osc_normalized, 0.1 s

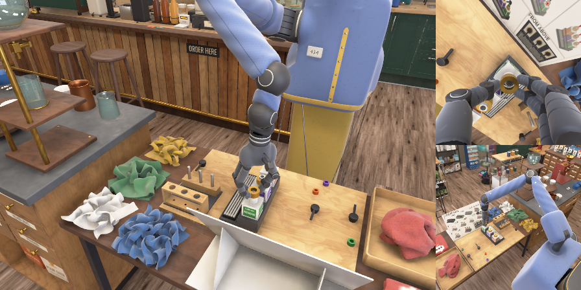R 804 -61 158, 1 -3 -100, 67 -74 3, 27, tips 0 -26 176, 15 26 178, -15 21 178. Base. Camera 1486 166 803, -74 -38 -56, -45 89 -1

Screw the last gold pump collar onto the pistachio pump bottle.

[-0.001, -0.001, -0.013, 0.000, 0.000, 0.000, 0.83, 0.000, 0.000, 0.000, 0.000, 0.000, 0.000, 0.000, 0.000, 0.000, 0.000, 0.000, 0.000]
